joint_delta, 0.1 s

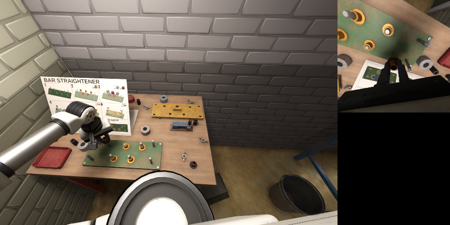R joints -99 102 98 125 91 72 129, 579 252 91, 12 6 -99, -42 91 0, 20. Torso joints 641. Base. Camera 247 -10 629, 64 -9 -76, -13 -99 0

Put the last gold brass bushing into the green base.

R500495510501510495498480 B500500500
